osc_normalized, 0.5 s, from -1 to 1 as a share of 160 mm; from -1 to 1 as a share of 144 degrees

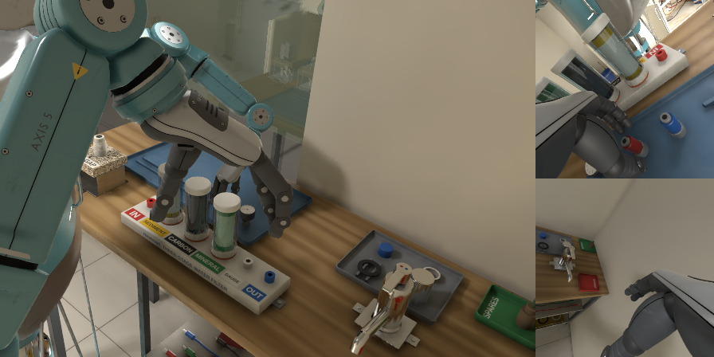R 418 -302 466, 0 0 -100, 100 -1 0, 96, tips 15 -12 123, 21 106 124, 4 106 125. L 429 319 45, 0 0 -100, 50 87 0, 46, tips 16 -15 125, 24 -76 125, 6 -76 125. Base. Camera 425 -706 771, 8 84 -53, 99 -3 10

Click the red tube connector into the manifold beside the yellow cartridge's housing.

[0.000, 0.000, 0.000, 0.000, 0.000, 0.000, -1.00, 0.000, 0.000, 0.000, 0.000, 0.000, 0.000, 0.000, 0.000, 0.000, 0.000, 0.000, 0.000, 0.000, 0.000, 0.000, 0.39, -0.004, -0.044, 0.000, 0.000, 0.048, 0.000, 0.000, 0.049, 0.000, 0.000, 0.000, 0.000]
